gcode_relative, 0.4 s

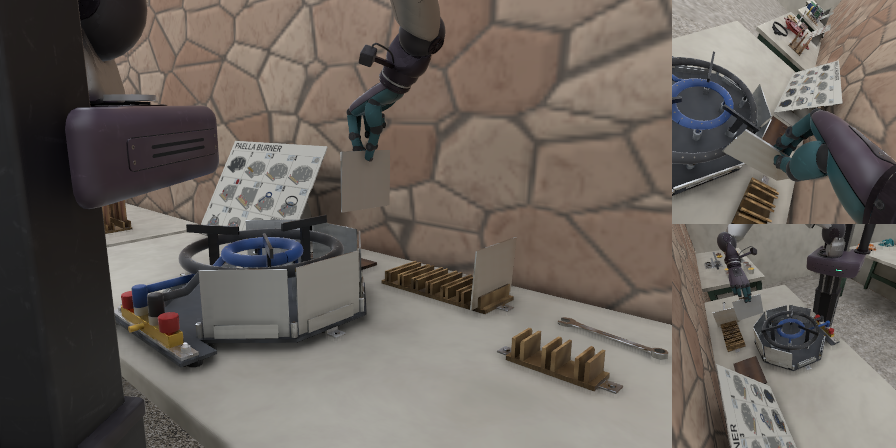R 540 -220 1096, 2 2 -100, 58 81 2, 0, tips 15 39 124, 24 52 126, 6 53 125, -10 43 56, -22 42 51. Base. Camera -470 -367 1189, 96 20 -22, 20 -98 -2

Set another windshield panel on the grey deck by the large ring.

G91 G1 X6.3 Y108.2 Z26.8 A0.8 B-0.2 C0.0 S0.3
